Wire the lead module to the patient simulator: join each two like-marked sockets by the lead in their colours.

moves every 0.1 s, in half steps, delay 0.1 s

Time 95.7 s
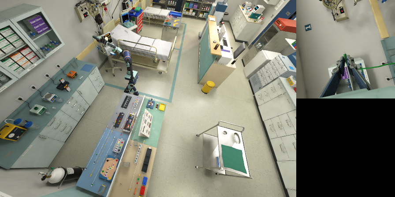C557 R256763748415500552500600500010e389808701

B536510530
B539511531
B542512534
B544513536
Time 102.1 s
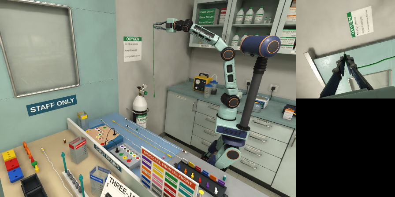C521 R514477614422500563500600500010e642522549

B501498504
B503494510
B506491517
B508488524
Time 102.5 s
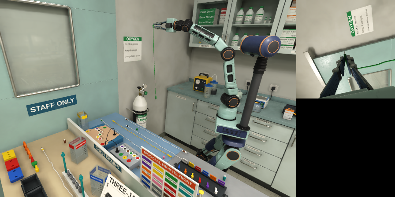C521 R512477612421500561500600500010e641522551

B510484530
B512481535
B514479540
B515476546
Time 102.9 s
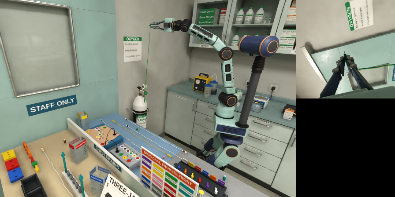C521 R506477607416500555500600500010e640522555

B517474550
B519471555
B521469559
B522468563
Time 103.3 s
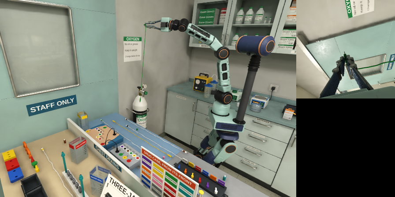C521 R496477594409500541500600500010e636522564

B523466566
B524464569
B524464569
B525464570
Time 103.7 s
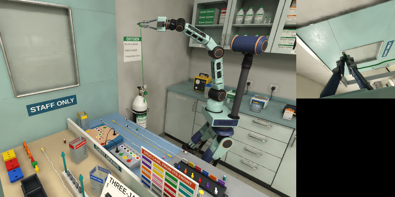C521 R486477576403500522500600500010e628522574

B525464571
B525464571
B525464571
B525463571
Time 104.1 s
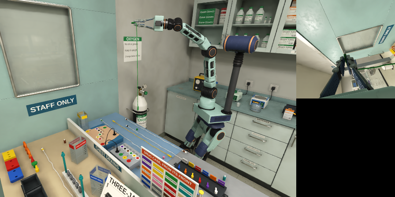C521 R479477554400500501500600500010e619522583

B524464568
B523466566
B522468563
B521469560
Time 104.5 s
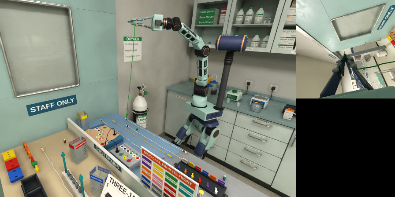C521 R476477532402500479500600500010e607522590

B519470557
B517473552
B516475548
B515478543
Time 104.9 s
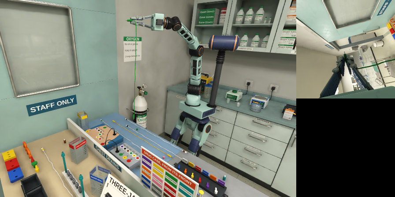C521 R479477513407500463500600500010e597522593

B513481537
B511483531
B508486525
B506490519
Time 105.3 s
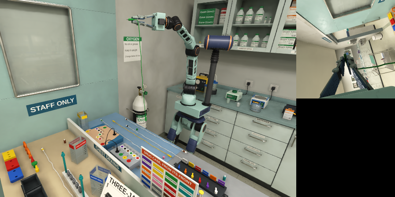C521 R482477501412500452500600500010e590522595

B504494513
B502497507
hold
hold
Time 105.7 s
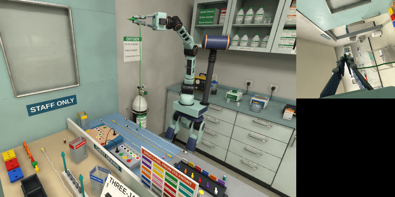C521 R483477497414500448500600500010e587522595

hold
hold
hold
hold
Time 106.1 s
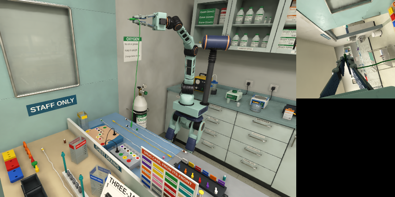C521 R483477497414500448500600500010e588522595

R504504499500502498500
R508510500498504498500
R514518499495508497500
R520526500494514493500
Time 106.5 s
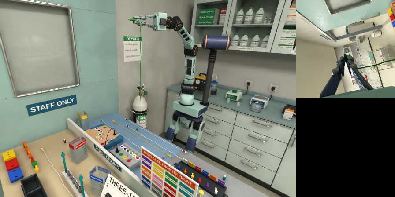C521 R484479497413500450501600499010e589521596

R527534500494518491500
R533540499492520490500
R535542500492522490500
R534544498491524488500
